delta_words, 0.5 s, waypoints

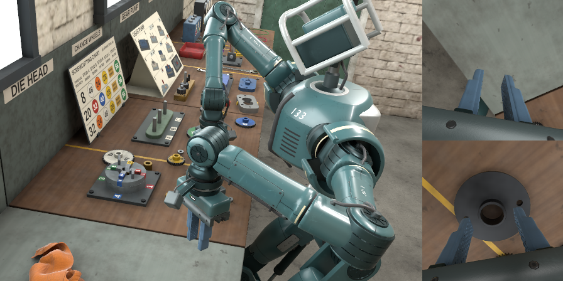R 56 717 1212, 1 100 0, -59 0 -81, 55. L 30 608 734, -1 100 -1, -62 1 79, 25. Base. Camera 760, 4 47 88, 100 -9 0

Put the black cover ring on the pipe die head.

R down 21 tipaway 0 B500500500
